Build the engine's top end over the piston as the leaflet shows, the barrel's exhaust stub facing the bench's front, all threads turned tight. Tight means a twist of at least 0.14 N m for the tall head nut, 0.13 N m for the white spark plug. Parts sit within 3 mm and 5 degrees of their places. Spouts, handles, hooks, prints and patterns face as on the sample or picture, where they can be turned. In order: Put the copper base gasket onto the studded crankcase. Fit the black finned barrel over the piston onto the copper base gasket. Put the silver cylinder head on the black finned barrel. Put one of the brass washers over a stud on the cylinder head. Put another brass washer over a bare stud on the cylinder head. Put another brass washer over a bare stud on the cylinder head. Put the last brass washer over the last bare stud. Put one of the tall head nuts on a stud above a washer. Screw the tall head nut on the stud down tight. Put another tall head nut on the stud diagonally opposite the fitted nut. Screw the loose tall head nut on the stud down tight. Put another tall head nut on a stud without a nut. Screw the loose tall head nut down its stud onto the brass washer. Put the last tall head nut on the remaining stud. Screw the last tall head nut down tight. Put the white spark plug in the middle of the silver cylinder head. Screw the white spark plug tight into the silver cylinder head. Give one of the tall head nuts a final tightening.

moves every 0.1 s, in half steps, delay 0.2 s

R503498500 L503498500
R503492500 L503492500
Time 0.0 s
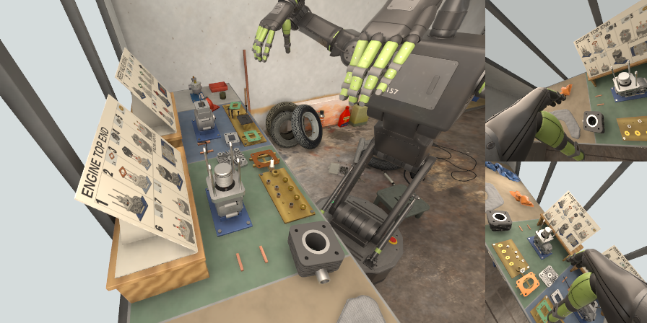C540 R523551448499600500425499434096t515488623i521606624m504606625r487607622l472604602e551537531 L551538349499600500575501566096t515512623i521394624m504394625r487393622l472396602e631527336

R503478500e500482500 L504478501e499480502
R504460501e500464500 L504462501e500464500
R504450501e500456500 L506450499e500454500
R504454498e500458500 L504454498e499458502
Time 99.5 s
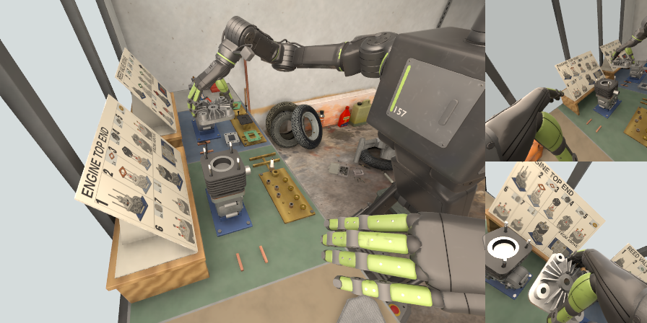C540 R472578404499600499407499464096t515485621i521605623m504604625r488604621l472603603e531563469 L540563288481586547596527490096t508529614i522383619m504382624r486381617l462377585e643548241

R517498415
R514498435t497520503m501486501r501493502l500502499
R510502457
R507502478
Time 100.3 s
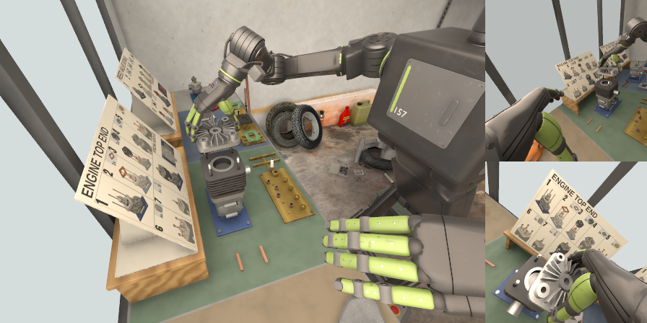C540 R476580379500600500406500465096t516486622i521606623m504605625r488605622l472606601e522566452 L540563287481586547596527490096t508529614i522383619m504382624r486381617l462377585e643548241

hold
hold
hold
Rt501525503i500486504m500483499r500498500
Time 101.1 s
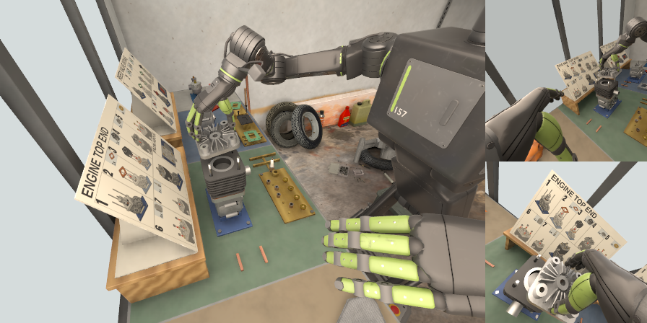C540 R476580379500600500406500465082t515499625i521592627m504600626r488600623l472606601e522566452 L540563287481586547596527490096t508529614i522383619m504382624r486381617l462377585e643548241

R516514462499500494500i500496499m500495500
R511516476498502496500t502506498i500497499m500497500
R508520489t504521492i500480496m500479498
R506520495t507522492i500481496
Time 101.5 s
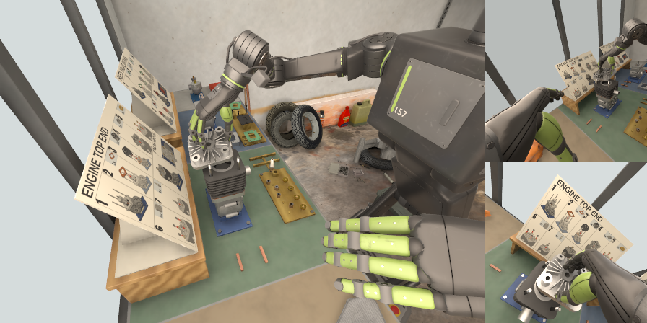C540 R479581371501600498406500467046t511522626i521583627m504582625r486602622l472606601e520567446 L540563287481586547596527490096t508529614i522383619m504382624r486381617l462377585e643548241

Rt508523492i500482496m500481498
Rt508517495i500494499m500487498r502497501
Rt507511498i500501501m500489499
Rt507506499i500507502m500491499r501499500
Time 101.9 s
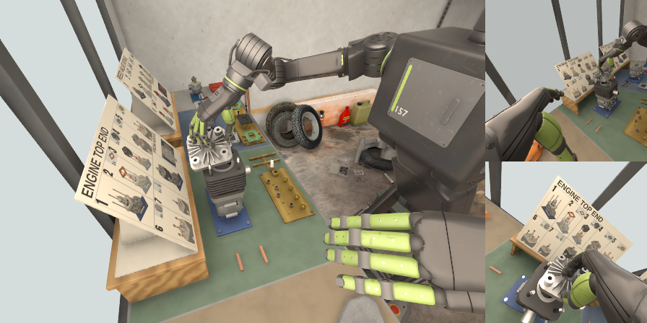C540 R479581371499600497405498468026t509526623i521563623m504571625r486604622l472606601e520568446 L540563288481586547596527490096t508529614i522383619m504382624r486381617l462377585e643548241

R505520496499498492500t507503499i500507501m500492499r501500500
R506522495
R508524496
R502492501500500500500
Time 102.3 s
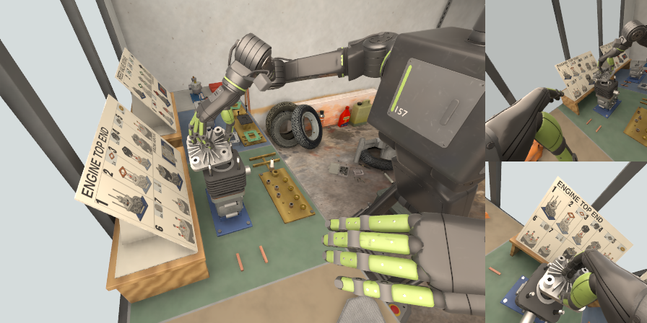C540 R478581370499600497405498467030t508523624i521567625m503568625r486602622l472606601e520568446 L540563288481586547596527490096t508529614i522383619m504382624r486381617l462377585e643548241

hold
Rt506508499
hold
Rt505507499
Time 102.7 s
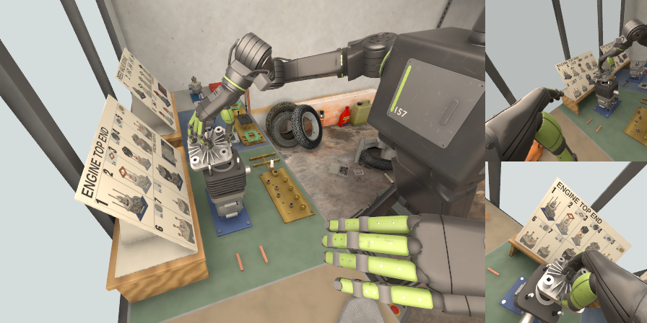C540 R478581370498600498405497467031t510521624i521568624m503565625r488603622l472606601e520567446 L540563287481586547596527491096t508529614i522383619m504382624r486381617l462377585e643548241

hold
hold
R503496500
R503498500
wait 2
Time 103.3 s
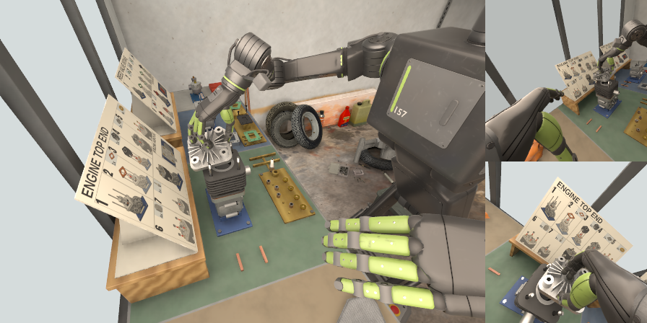C540 R478581370499600498405498467031t510521624i521568624m503566625r487603622l472606601e520567446 L540563287481586547596527490096t508529614i522383619m504382624r486381617l462377585e643548241

R504500501
hold
R506500502
R506502502
hold
R503502502
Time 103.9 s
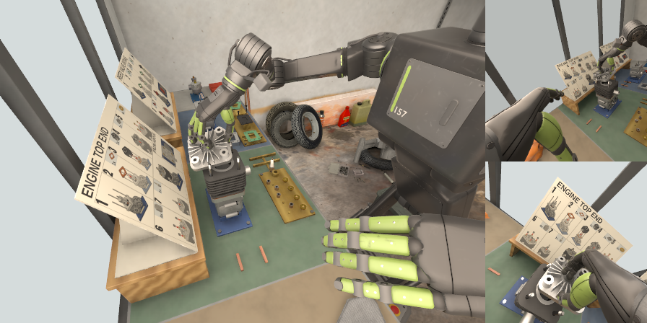C540 R478581370498600497405497467031t511521624i521568624m503566625r487603622l472606601e520567446 L540563287481586547596527490096t508529614i522383619m504382624r486381617l462377585e643548241

R502504504
hold
R500504503
hold
R502506501
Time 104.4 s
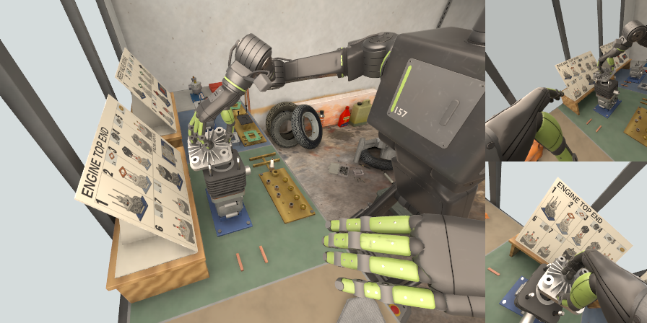C540 R478581370498600497406497467031t511521624i521568624m504565625r487603622l472606601e520568446 L540563287481586547596527491096t508529614i522383619m504382624r486381617l462377585e643548241

hold
R502506501
R504506501
hold
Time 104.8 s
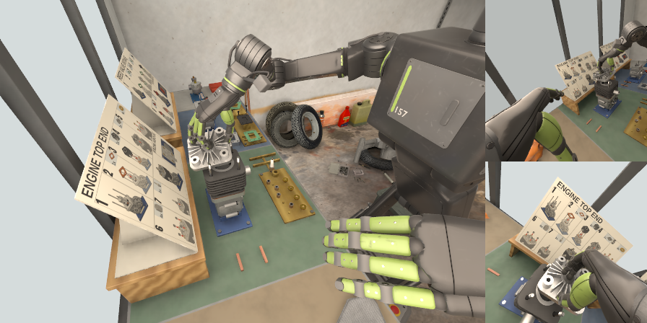C540 R478582370498600497406497467032t511520624i521568624m504565624r487603622l472606601e520568446 L540563287481586547596527490096t508529614i522383619m504382624r486381617l462377585e643548241

R505508504
hold
hold
R502506501
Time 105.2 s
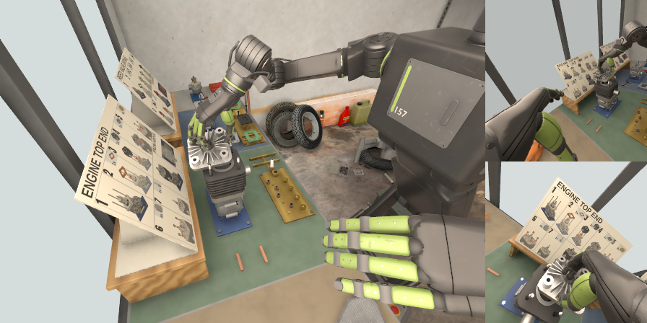C540 R478582370497600497406497467032t511520624i521568624m503565624r487603622l472606601e520568446 L540563287481586547596527490096t508529614i522383619m504382624r486381617l462377585e643548241

hold
R503506500
R506506499
R507506500
hold
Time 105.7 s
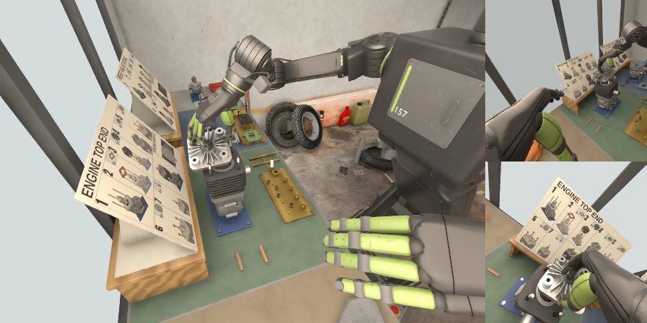C540 R478582370498600497405497467032t511520624i521568624m503565624r487603622l472606601e520568446 L540563287481586547596527490096t508529614i522383619m504382624r486381617l462377585e643548241

R508506503
R509506504
R508506506
R504506508
hold
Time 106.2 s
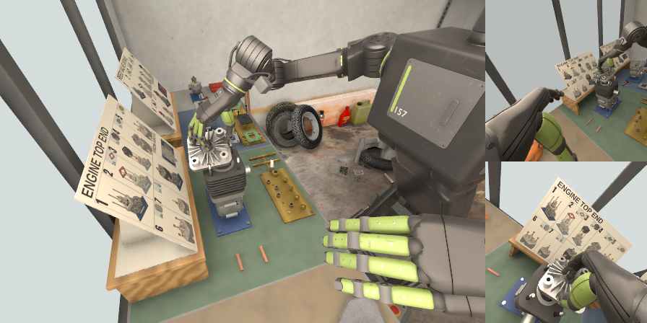C540 R478582370497600497406497467031t512521624i521568624m503566624r487604622l472606601e520568446 L540563287481586547596527491096t508529614i522383619m504382624r486381617l462377585e643548241

R501506508
hold
R500506507
R498506506
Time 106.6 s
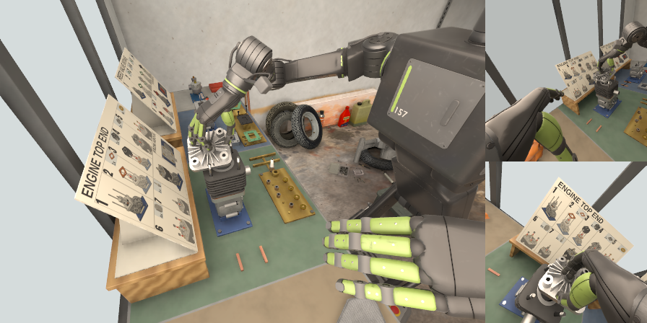C540 R478582370497600497406496467031t513521624i521568624m504566624r488604622l472606601e520568446 L540563287481586547596527491096t508529614i522383619m504382624r486381617l462377585e643548241

R499506504
hold
R502506504
R504506505
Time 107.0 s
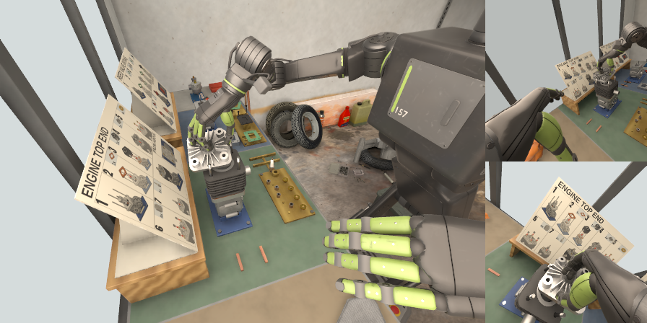C540 R478582369498600497406497467032t513520624i521568624m504565624r488604622l472606601e520568446 L540563287481586547596527490096t508529614i522383619m504382624r486381617l462377585e643548241

R505504506
hold
hold
hold
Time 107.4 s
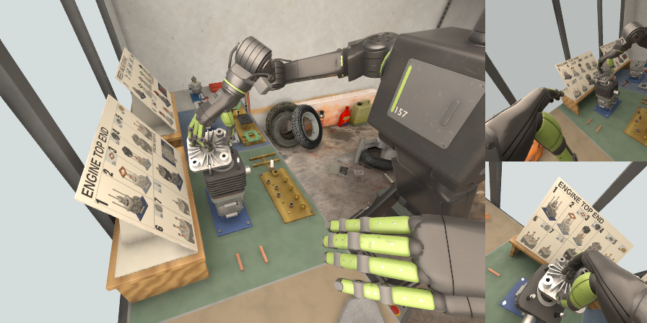C540 R478582369498600497406497467032t512520624i521568624m504566624r488604622l472606601e520568446 L540563287481586547596527490096t508529614i522383619m504382624r486381617l462377585e643548241

R504486508501500496500
R502472514
R496472529501500496500
R489482547502500497500t502508499
R489492552
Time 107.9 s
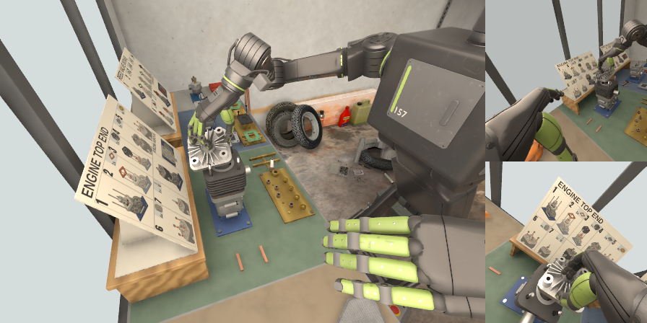C540 R478581370499600498406499467031t513522624i521568624m504566626r487604622l472606601e520567446 L540563287481586547596527490096t508529614i522383619m504382624r486381617l462377585e643548241

R491498546501500498500i500499500
R495504526t500503499i500498500m500498500
R500498510t500502499
Rt500500499
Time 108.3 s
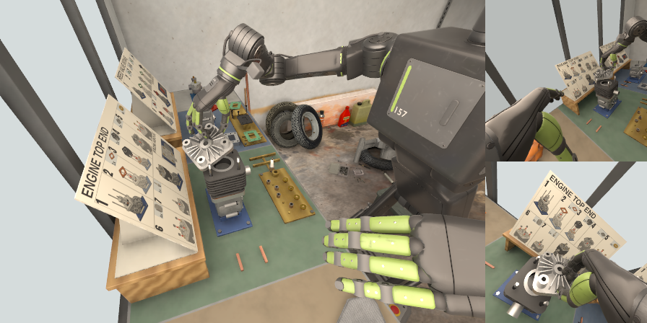C540 R476579380501600499406501467020t516530623i521568624m504562624r487603622l472606601e522566452 L540563287481586547596527490096t508529614i522383619m504382624r486381617l462377585e643548241

hold
R502498504t500501500
R502492504t500500501
hold
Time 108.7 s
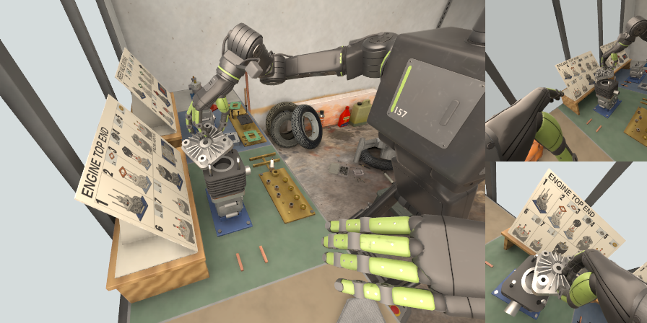C540 R475579380501600500406501466019t516530623i521568625m504560624r487603622l472606601e522566452 L540563287481586547596527491096t508529614i522383619m504382624r486381617l462377585e643548241

Rt499501500
Rt500502499i500498500m500499500
Rt500503499i500497500m500498500
R502496504499500502500t500504499
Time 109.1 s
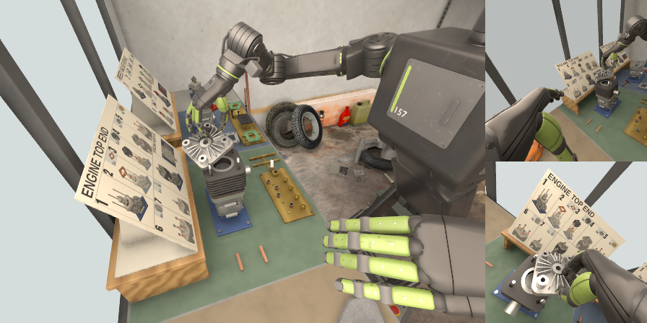C540 R475578380501600500406501466019t516530624i521568625m504560624r487603622l472606601e522566452 L540563287481586547596527490096t508529614i522383619m504382624r486381617l462377585e643548241

R504498505496500502500t500505498i500496499
R504500505493500502500t500507498i500495499m501497499r500499500
R504500508493500502500t500508498i500495499m501496499
R504500508493500502500t500509498i500495499
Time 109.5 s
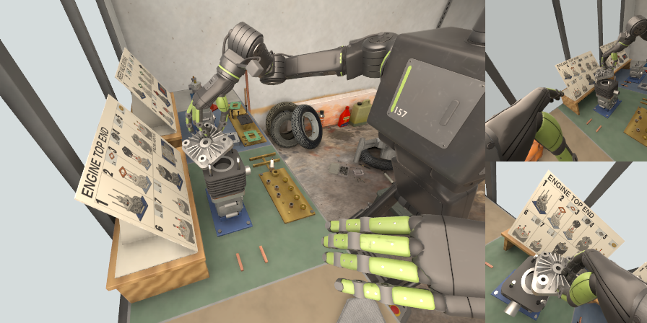C540 R476578380500600498406500466016t516531623i521566625m504560625r487603622l472606601e522566453 L540563287481586547596527491096t508529614i522383619m504382624r486381617l462377585e643548241

R502500507493500502500t500510497i500494498r500499500
R502500507493500502500t500511496i500493498m500495498
R504500508493500502500t500512496i499492498m500494498r500498500
R505500506493500502500t500513496
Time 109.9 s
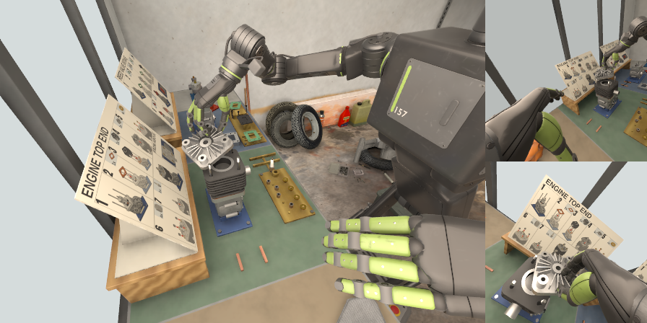C540 R476579381498600493406495466015t517533623i521565624m504559625r488602622l472606601e525568457 L540563287481586547596527491096t508529614i522383619m504382624r486381617l462377585e643548241

R504500505493500502500t500514496i499491498r500498500
R502500507493502502500t501515494i500490497m500494497r500498500
R502500507493500502500t501517494i500489497m500493497r500498500
R502500507493500502500t501518493m500492497r500497500
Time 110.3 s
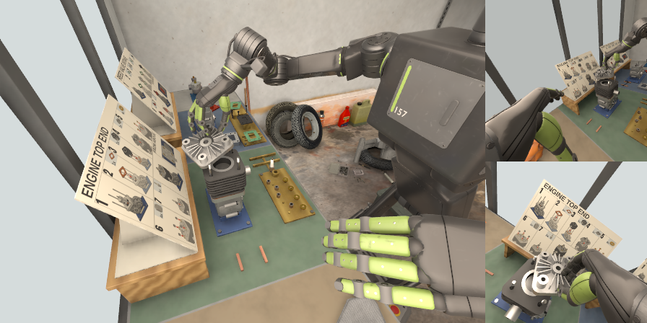C540 R476579382495599488406492466014t516533623i521565625m504559625r488600622l472606601e526569459 L540563287481586547596527491096t508529614i522383619m504382624r486381617l462377585e643548241

R504500505t501518493i499488496
hold
Rr500497500
hold
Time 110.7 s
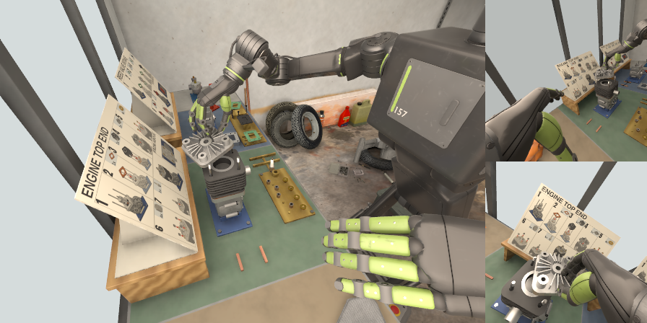C540 R476579382493598484406488467013t517534623i521565625m503558625r488597622l472606601e528570461 L540563287481586547596527490096t508529614i522383619m504382624r486381617l462377585e643548241

hold
R502500504496500499500t501519493r500497500
R502500507492500501500
R502502507490500503500
R502502507490502503500r500497500
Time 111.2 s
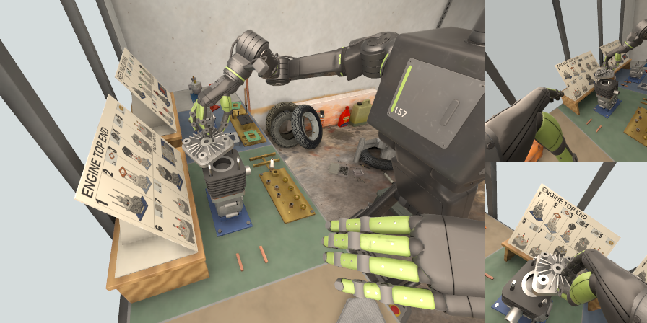C540 R476579382493598483406488467013t516534623i521565625m503558625r488594622l472606601e528571462 L540563287481586547596527491096t508529614i522383619m504382624r486381617l462377585e643548241

R502502507492502501500
R502502507492500501500
R502502507490500503500
R502502507490502503500r500497500
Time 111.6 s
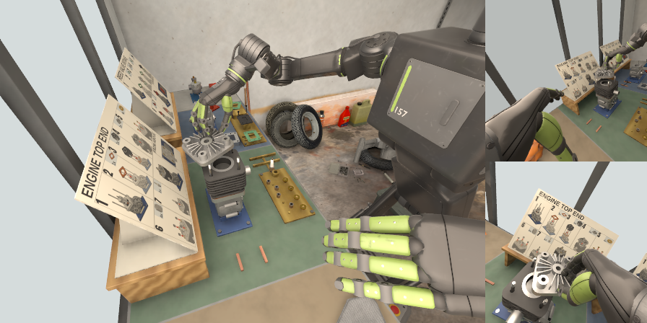C540 R476580383491597476406484469013t516533623i521565625m503558625r488591622l472606601e531573465 L540563287481586547596527490096t508529614i522383619m504382624r486381617l462377585e643548241

R504502505492502501500
R504502505492500501500
R504502505490500503500
R504502505490500503500
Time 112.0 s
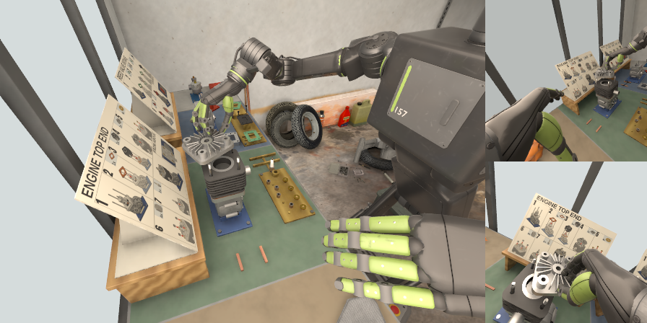C540 R477581384489595470407480470013t516533623i521565625m503558625r488591622l472606601e534574468 L540563287481586547596527490096t508529614i522383619m504382624r486381617l462377585e643548241

hold
hold
hold
R502498501
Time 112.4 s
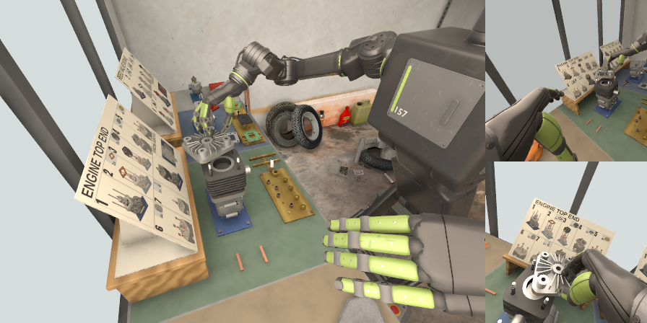C540 R477581384487592464407476472013t516533623i521565625m503558625r488591622l472606601e537575471 L540563287481586547596527490096t508529614i522383619m504382624r486381617l462377585e643548241

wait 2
R506498499498504499500
R508498496498506499500
R511498496500506500500
R511498496500506500500
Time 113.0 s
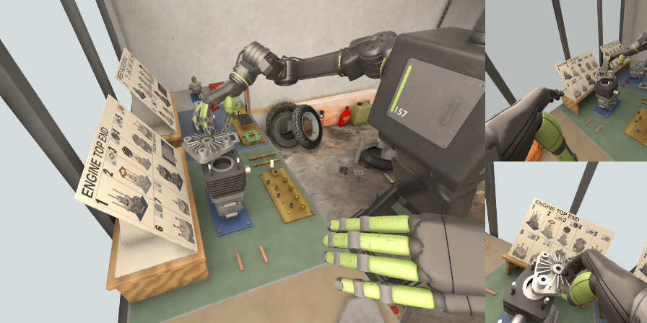C540 R477581384487592464407476473013t516533623i521565625m503558625r488591622l472606601e536575471 L540563287481586547596527490096t508529614i522383619m504382624r486381617l462377585e643548241

R511498496500508500500
R511498496500508497500
R509498494500506497500
R510498493500506500500
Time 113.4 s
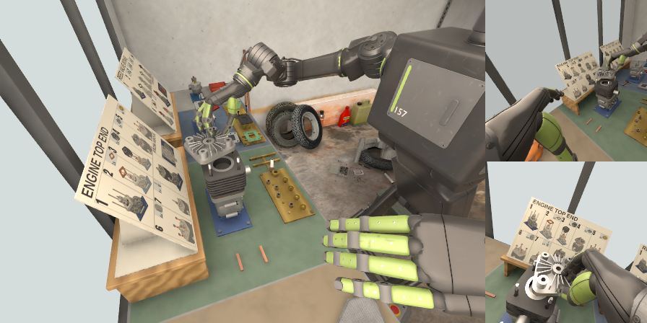C540 R479581383485592465406476478013t516533623i520565625m503558625r488591622l472606601e536576470 L540563287481586547596527490096t508529614i522383619m504382624r486381617l462377585e643548241

R511498496500506500500
R511498496498506499500
R511498496498506499500
R511498496500506497500
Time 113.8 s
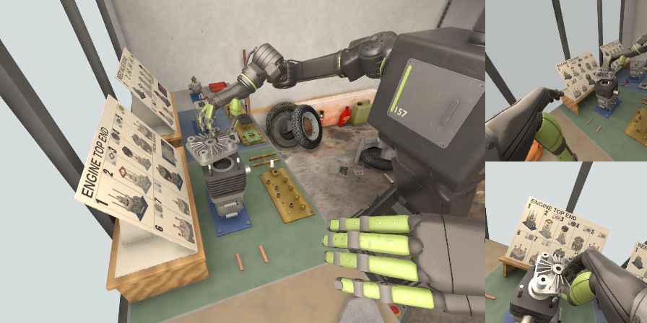C540 R480581381483592466405476482013t516533623i520565625m503558625r488591622l472606601e535577468 L540563287481586547596527490096t508529614i522383619m504382624r486381617l462377585e643548241

R511496496501506498500
R511498496498506499500
R509498494498506499500
R511496496500506497500
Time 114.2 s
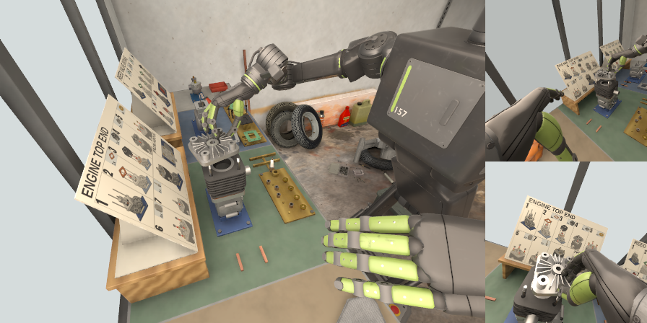C540 R482581380482593467404476487013t516533623i520565625m503558625r488591622l472606601e533577466 L540563287481586547596527490096t508529614i522383619m504382624r486381617l462377585e643548241

R511496496498506499500
R508496496500506500500
R506496499500504500500
R504496501498502499500
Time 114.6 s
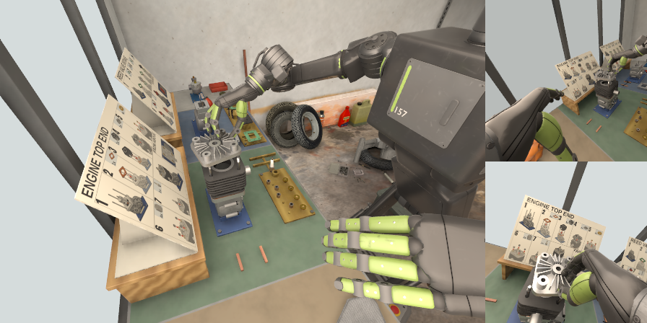C540 R484581379480592467403476492013t516533623i520565625m503558625r488591622l472606601e532578464 L540563287481586547596527490096t508529614i522383619m504382624r486381617l462377585e643548241

hold
hold
hold
R503498500498502499500
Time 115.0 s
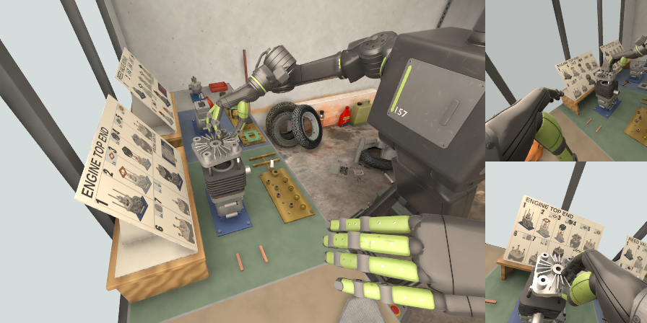C540 R485581378479592468403476494013t516533623i520565625m503558625r488591622l472606601e532579463 L540563287481586547596527490096t508529614i522383619m504382624r486381617l462377585e643548241

R504498498498506499500
R507498498500506500500
R507496498500506500500
R508496496498506499500
R508496496498506499500
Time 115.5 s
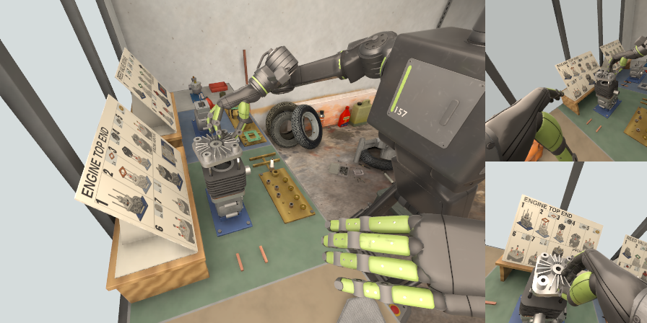C540 R485581378478592469403476496013t516533623i520564625m503558625r488591622l472606601e531579461 L540563287481586547596527491096t508529614i522383619m504382624r486381617l462377585e643548241

R508496496498506499500
R507496498498508499500
R507496498498508499500
R508498499500506500500
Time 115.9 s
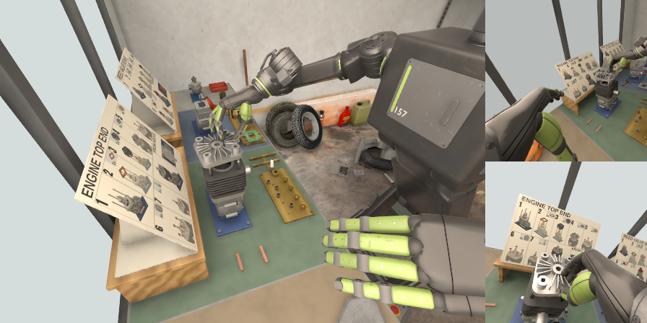C540 R486581377477592469403476501013t516533623i520565625m503558625r488591622l472606601e530580459 L540563287481586547596527490096t508529614i522383619m504382624r486381617l462377585e643548241

R510498497500506500500
R507496498498506499500
R507496498498506499500
R507496498498506499500
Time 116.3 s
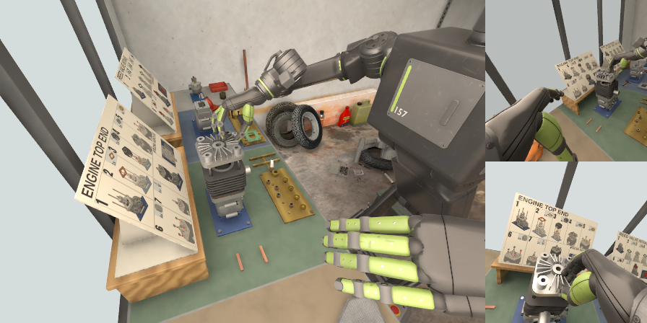C540 R488581376475592471403475507013t516533623i520565625m503558625r488591622l472606601e528580455 L540563287481586547596527490096t508529614i522383619m504382624r486381617l462377585e643548241

hold
Ri500495499m501490496r500497500
hold
Rt501517493r500497500
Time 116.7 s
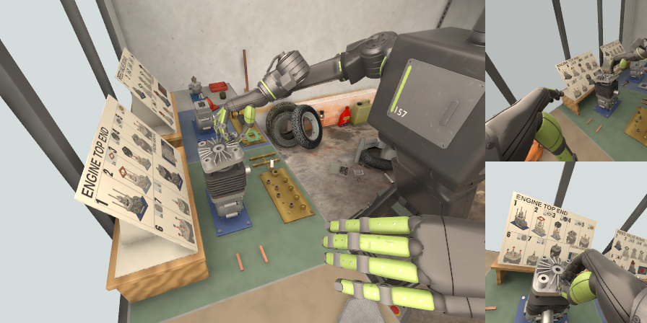C540 R488582375474592471403476510006t517536623i520555622m503560626r488589622l472606601e528581453 L540563287481586547596527491096t508529614i522383619m504382624r486381617l462377585e643548241

Rt501518493m501489496r500497500
hold
Ri500497499r500497500
hold
R502496504t501519492m501488495r500497500
R502498504r500497500
R502500504
R502502504i500497499m502488495r500497500
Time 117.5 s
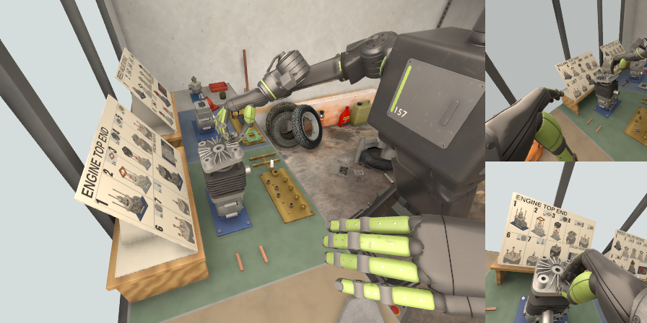C540 R488582375474592471403476510005t517536623i520554622m503560627r488582622l472606601e528581453 L540563287481586547596527491096t508529614i522383619m504382624r486381617l462377585e643548241

R502502504
R502500504
R502500504r500496499
R502502504
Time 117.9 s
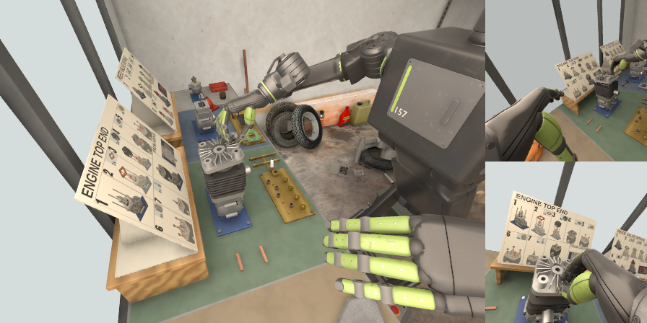C540 R488583375474592471403476510005t517536623i521553622m504559627r488580622l472606601e528581454 L540563287481586547596527491096t508529614i522383619m504382624r486381617l462377585e643548241

R500502503
R500502503
hold
R502498501
